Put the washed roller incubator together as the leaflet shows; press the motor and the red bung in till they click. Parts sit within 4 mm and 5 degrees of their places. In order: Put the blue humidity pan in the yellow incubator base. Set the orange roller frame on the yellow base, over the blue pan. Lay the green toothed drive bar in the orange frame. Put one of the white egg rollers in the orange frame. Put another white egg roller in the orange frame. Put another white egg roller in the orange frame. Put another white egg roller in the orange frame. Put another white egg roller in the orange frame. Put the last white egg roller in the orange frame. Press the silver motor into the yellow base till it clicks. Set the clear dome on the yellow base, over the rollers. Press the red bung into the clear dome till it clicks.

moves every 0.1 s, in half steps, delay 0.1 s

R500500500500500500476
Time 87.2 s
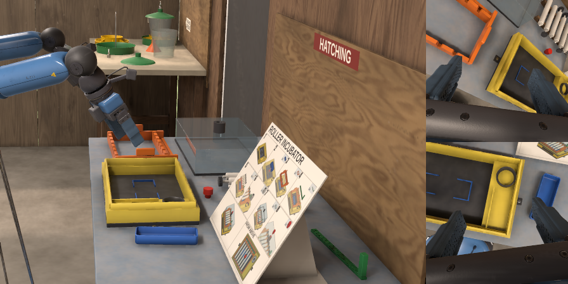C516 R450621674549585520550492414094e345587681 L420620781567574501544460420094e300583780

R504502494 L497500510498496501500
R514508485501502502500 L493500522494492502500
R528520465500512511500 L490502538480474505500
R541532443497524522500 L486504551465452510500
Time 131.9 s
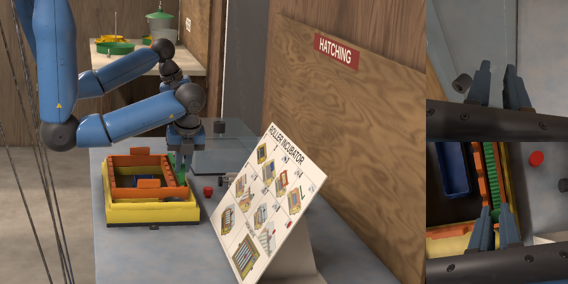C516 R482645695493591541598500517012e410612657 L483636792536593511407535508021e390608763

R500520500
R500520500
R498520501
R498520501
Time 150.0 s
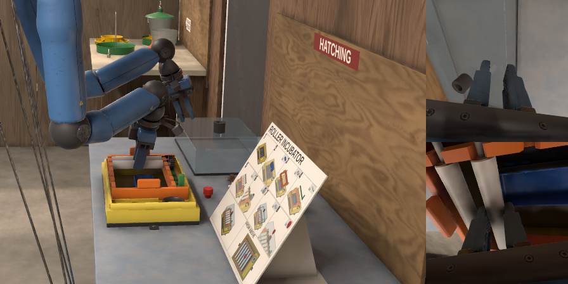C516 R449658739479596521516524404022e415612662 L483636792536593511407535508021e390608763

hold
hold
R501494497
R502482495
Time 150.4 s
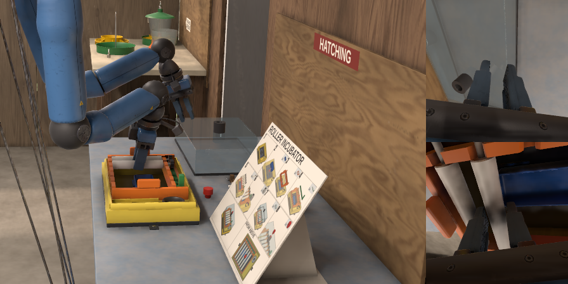C516 R449658739479596521516524404028e415612662 L483636792536593511407535508021e390608763

R513464493
R525444493499500498500
R552442492497502492503
R592454491495502487500
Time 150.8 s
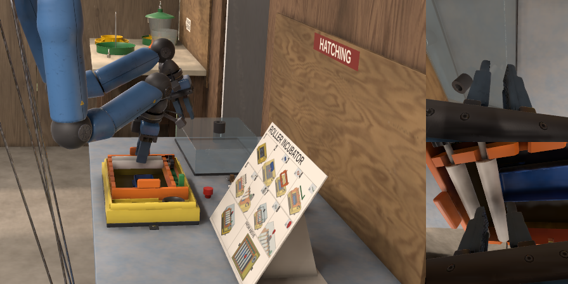C516 R452651737480596521516524404028e416612663 L483636792536593511407535508021e390608763

R620470491494502483500
R631484492493504479500
R633494493493504475500
R635498492493504473500
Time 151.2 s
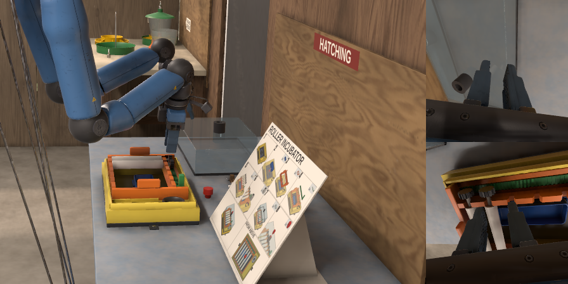C516 R479643735495598517516517403031e429609674 L483636792536593511407535508021e390608763

R635500491493502473500
R635502491492502471500
R633508493491502474500
R633514493491502475500
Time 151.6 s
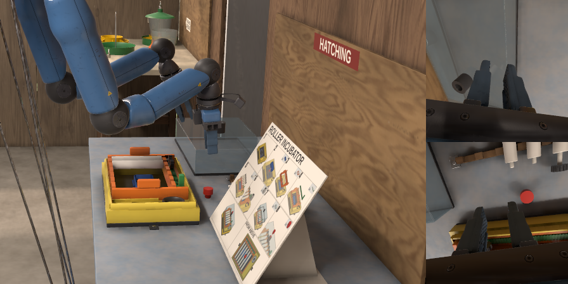C516 R509644733515598511517508402031e441604680 L483636792536593511407535508021e390608763

R615534495494500477500
R583566496495500480500
R548574498495500487500
R523558500497500492500
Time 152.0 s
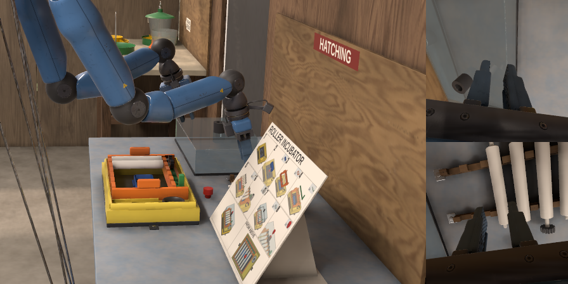C516 R530652733527596506517501402031e448600683 L483636792536593511407535508021e390608763

R509536501501500496500
hold
R498504501
hold
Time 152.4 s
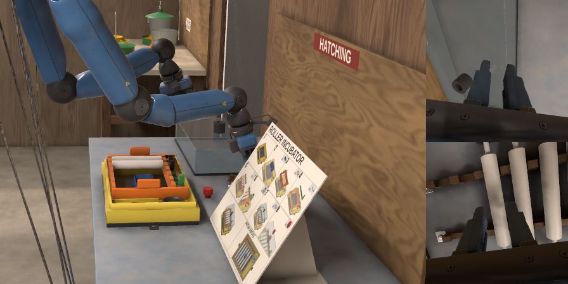C516 R533660732530595505517500401031e450599684 L483636792536593511407535508021e390608763

hold
R503508501
R504518501
R509530501
